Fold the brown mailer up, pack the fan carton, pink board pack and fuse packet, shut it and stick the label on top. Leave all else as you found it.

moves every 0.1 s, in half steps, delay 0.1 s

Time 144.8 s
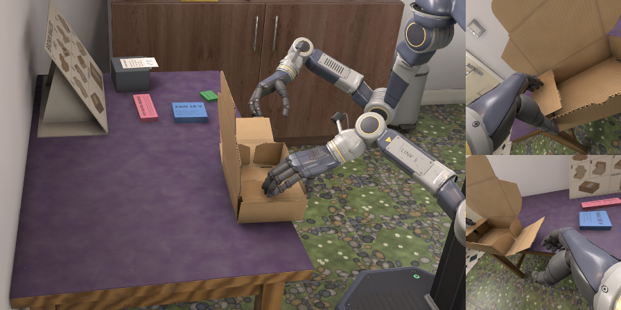C530 R547698654512564424401500484061t515509624i521585625m504584625r488585622l472587609e633702681 L550697554469595501592529524095t515509624i521398625m504398625r488398621l472399604e639675500

R499502496500498502500
R503514478500492510500
R504524462502484519500
R502520460503478525500 Lt500499500
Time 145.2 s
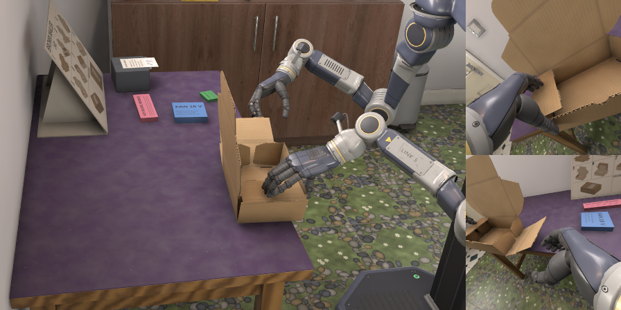C530 R547700652512564425402497482061t515509624i521585625m504584625r488585622l472587609e634702680 L550697555469595501592529524095t515509624i521398625m504398625r488398621l472399604e639675500

R500512469502476527500
R499504477502476527500
R496498481501476525500
R493492482501476525500 Lt500501500
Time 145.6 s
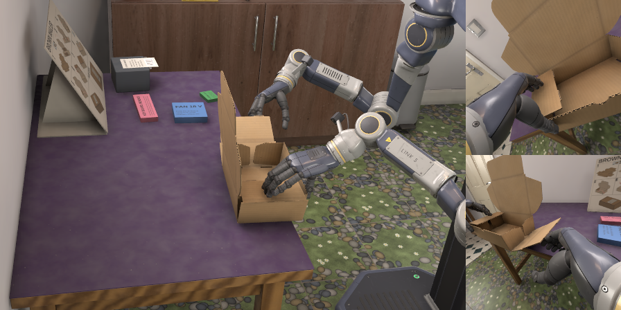C530 R547703645512568428409478465061t515509624i521585625m504584625r488585622l472587609e634703678 L550697554469595501592529524094t515507624i521398625m504398625r488398621l472399604e639675500

R492488482501476527500 Lm499524502
R490484481499476526500
R488482481499476524500
R486482481499476524500 Lt500499500
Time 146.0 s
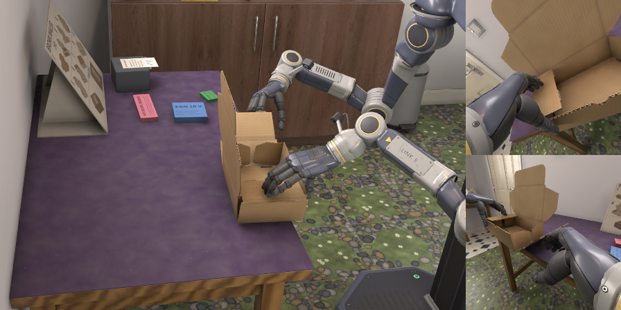C530 R546700642511571430423462449061t515509624i521584625m504584625r488585622l472587609e629701681 L550697554469595501592530524096t515509624i521398625m504398625r488398621l472399604e639675500

R486484479499476524500e467482520
R486486477499476524500
R485488474499476524500 Lm500524501
R486490470499474524500
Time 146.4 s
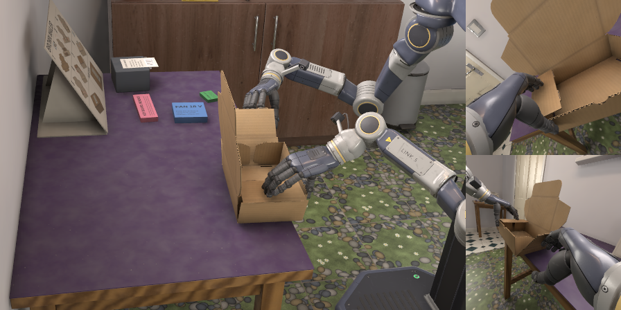C530 R543697638511572432442449437061t515509624i521584625m504584625r488585622l472587609e622697684 L550697554469595501592530524095t515508624i521398625m504398625r488398621l472399604e639675500

R486492470499474522500
R486492470499474522500
R486494470499474524500
R483498472497476526500
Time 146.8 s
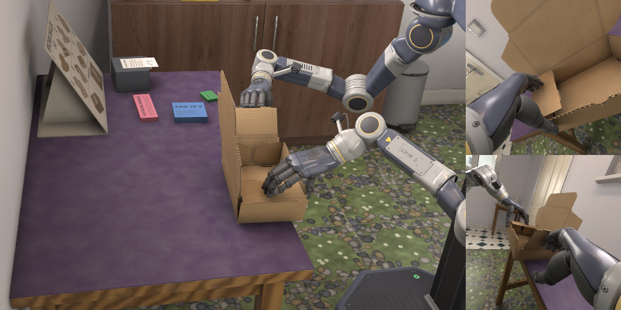C530 R539695632511574433466440428060t515509624i521584625m504584625r488585622l472587609e613693685 L550697554469595500592530525095t515508624i521398625m504398625r488398621l472399604e639675500

R483500472497476524500
R486500470497476524500m500501501
R486502468497476524500
R489504465499480522500
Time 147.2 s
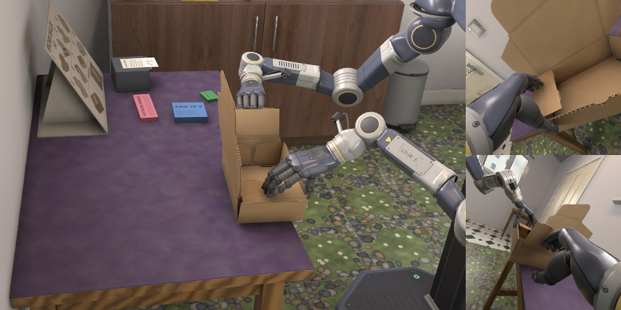C530 R536694626510574434492434425060t515509624i521584625m504584625r488585622l472587609e604687683 L550697554469595500592530525095t515508624i521398625m504398625r488398621l472399604e639675500

R492504460505484517500
R500504453512490511500m501500500
R505504446521496506500
R508502442528500504500e490492498 Lm500523501
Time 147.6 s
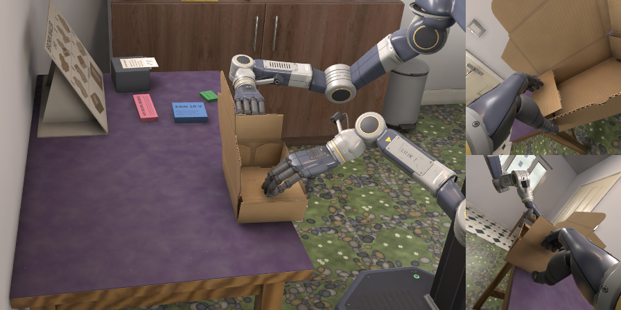C530 R534695618508577437510437423061t515509624i521584625m504585626r488585622l472587609e598684680 L550697554469595500592530524095t515508624i521398625m504398625r488398621l472399604e639675500

R511506439534502503500m500501500
R511506437534502505500i500505500
R510506443528500504500i500502500
R505504466518500502500m499502500
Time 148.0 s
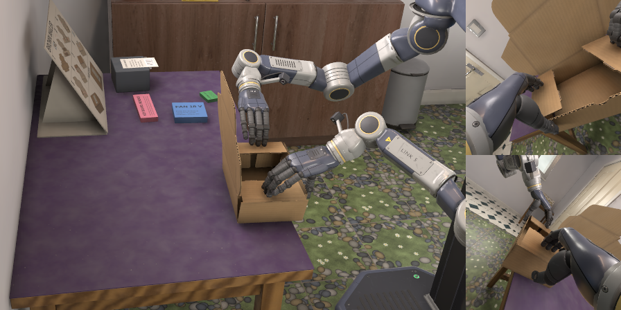C530 R536696607505589456512455411060t515509624i521584625m505583625r488585622l472587609e595682678 L550697554469595500592530525095t515508624i521398625m504398625r488398621l472399604e639675500

Ri500499500 Lm499523501
Ri500499500
Rm500501501
Lm499523501
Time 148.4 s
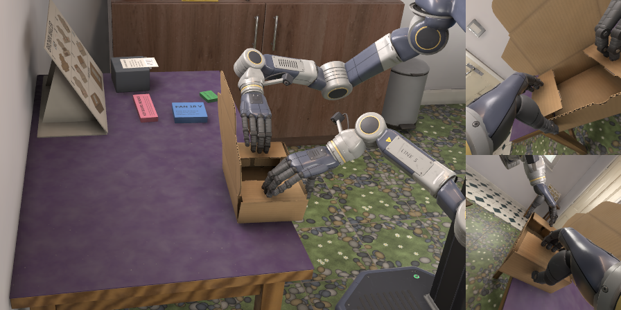C530 R537697603505593463512462408061t515509624i521584625m504585625r488585622l472587609e593680677 L550697554469595501592530524095t515508624i521398625m505398625r488398621l472399604e639675500

Rm500500501
R498504498502500500500t500505500i500496500m500496500r500496500l500495500
R495520497516500501500t500506500i500495500m500495500
R490536498528500502500t500506500i500495500m500495500r500495500l500495500 Lm498523501
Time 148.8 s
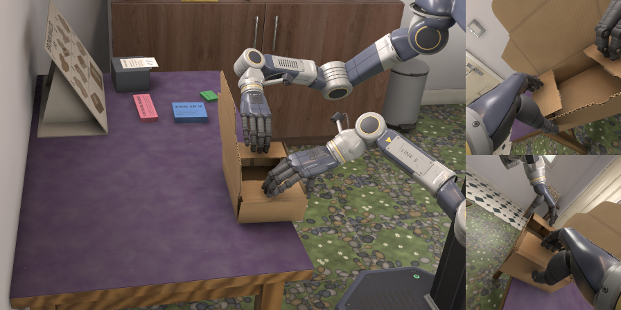C530 R536697603504593463512463408059t515510624i521583625m504585626r488584622l472585609e593680677 L550697554469595501592530524095t515508624i521398625m505398625r488398621l472399604e639675500

R492536498532500505500t500504500i500495500m500495500r500495500l500495500
R496528501530500504500t500504500i500501500m500501500r500495500l500495500
R500524502528500504500t500503500m500502500r500494500l500495500 Lm499522501
R500524502526502503500t500504500r500498500l500495500
